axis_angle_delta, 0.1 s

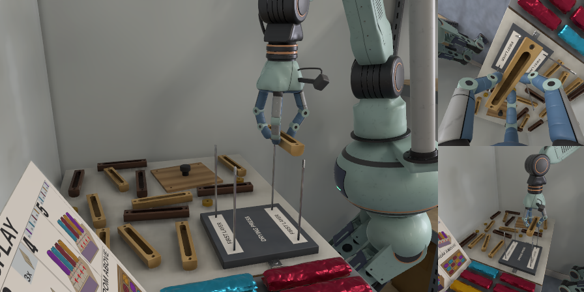R 249 396 227, 0 -1 -100, 92 40 -1, 33, tips 0 -25 147, 20 13 146, -20 13 147. Base. Camera 264 1160 444, 13 -94 -31, -99 -14 0

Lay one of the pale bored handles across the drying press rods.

position: -0.7 -0.2 -0.2; rotation: -0.13 0.96 -0.24 1.0; gripper: 1.8; thumb: 0.0 1.8 -0.8; index: -0.6 -1.3 -0.4; middle: 0.6 -1.2 -0.4
